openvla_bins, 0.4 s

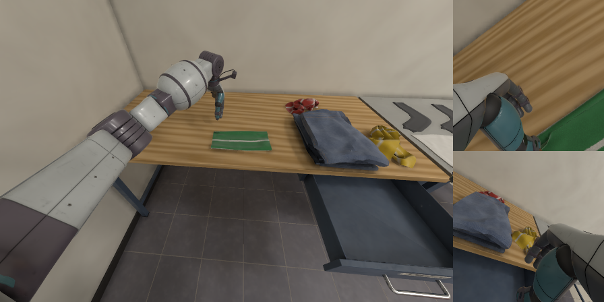R 629 104 391, 9 53 84, 36 -81 47, 50, tips 22 23 153, 30 93 155, 5 93 155. L -43 -190 808, -4 94 34, -8 33 -94, 49, tips 21 -23 153, 30 -93 154, 6 -93 154. Base. Head 5 45. Camera 1323, 0 -71 -71

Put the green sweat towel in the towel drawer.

102 77 161 109 120 131 108 128 128 128 128 128 128 128 128 128 128 128 128 128 128 128 106 128 128 128 128 128 128 128 128 128 128 128 128 128 128
